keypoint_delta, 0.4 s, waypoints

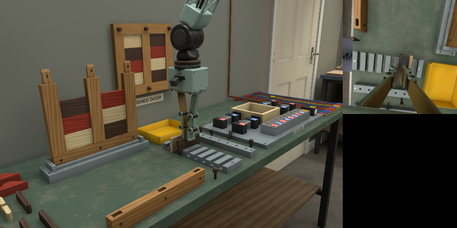R 52 356 971, 0 100 1, -68 0 74, 11. Base. Camera 412, -1 28 96, 100 3 0

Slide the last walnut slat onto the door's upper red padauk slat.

R500484500492500508508500492 B500500500
